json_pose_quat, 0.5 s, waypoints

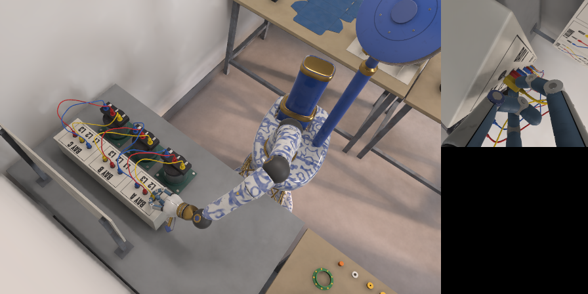R 549 -395 169, -9 -90 -42, -3 -42 91, 20, tips 0 27 100, 11 4 142, -13 5 145. Base. Camera 919 -49 1488, -47 -13 -87, -41 91 8
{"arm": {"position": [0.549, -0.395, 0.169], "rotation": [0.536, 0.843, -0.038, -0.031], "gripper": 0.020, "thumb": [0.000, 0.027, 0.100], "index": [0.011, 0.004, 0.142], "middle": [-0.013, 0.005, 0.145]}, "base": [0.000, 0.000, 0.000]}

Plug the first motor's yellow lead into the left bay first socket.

{"arm": {"position": [0.549, -0.396, 0.168], "rotation": [0.535, 0.843, -0.038, -0.031], "gripper": 0.031, "index": [0.019, 0.008, 0.141], "middle": [-0.020, 0.009, 0.144]}}
